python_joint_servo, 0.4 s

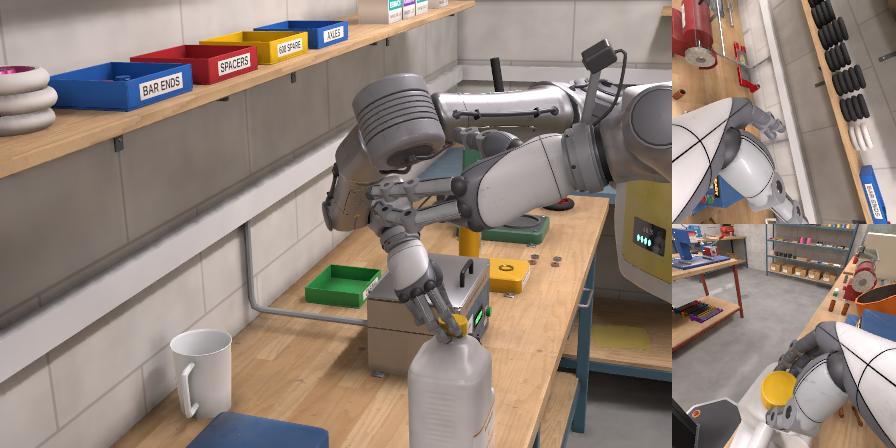R joints 105 6 146 122 -90 -99 -148, 329 -250 263, -41 28 -87, 57 82 0, 40, tips 13 18 134, 26 73 136, 7 75 135, -11 47 60. L joints 52 62 -13 121 -108 60 -48, 576 102 632, 25 -97 -4, -87 -25 44, 104, tips 9 10 133, 26 -112 135, 6 -113 135, -11 -43 72. Torso joints 916. Camera 1002 866 853, -38 -87 -31, -91 41 -3
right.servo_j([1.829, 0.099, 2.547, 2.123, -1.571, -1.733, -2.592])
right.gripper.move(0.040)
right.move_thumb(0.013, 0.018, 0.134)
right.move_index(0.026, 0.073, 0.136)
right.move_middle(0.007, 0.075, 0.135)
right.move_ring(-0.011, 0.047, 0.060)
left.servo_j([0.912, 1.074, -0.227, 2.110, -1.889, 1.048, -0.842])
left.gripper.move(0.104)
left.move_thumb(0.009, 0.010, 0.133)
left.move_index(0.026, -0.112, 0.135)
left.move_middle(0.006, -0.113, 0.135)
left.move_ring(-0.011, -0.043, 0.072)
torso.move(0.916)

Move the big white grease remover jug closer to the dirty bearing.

right.servo_j([1.831, 0.097, 2.546, 2.121, -1.570, -1.733, -2.586])
right.gripper.move(0.042)
right.move_thumb(0.013, 0.017, 0.134)
right.move_index(0.026, 0.074, 0.136)
right.move_middle(0.007, 0.077, 0.136)
right.move_ring(-0.011, 0.046, 0.060)
left.servo_j([0.912, 1.073, -0.228, 2.109, -1.889, 1.048, -0.843])
left.move_ring(-0.011, -0.043, 0.071)
